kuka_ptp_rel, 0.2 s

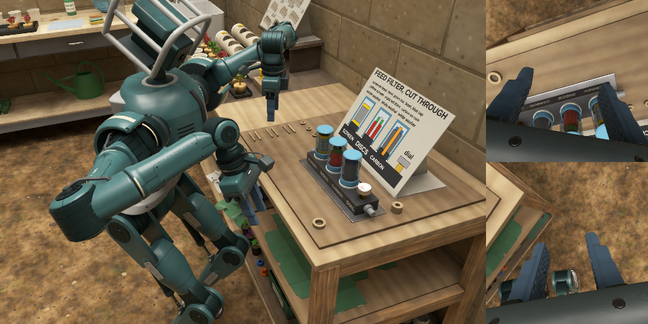R joints 121 69 -99 127 -86 89 57, 405 -269 237, 35 0 -94, 0 -100 0, 39. L joints 116 42 -81 120 -59 101 -89, 320 131 284, 0 -1 -100, -14 99 -1, 68. Torso joints 335. Base. Camera 641 -915 834, -31 77 -55, 94 35 -4

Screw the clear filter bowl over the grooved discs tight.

END
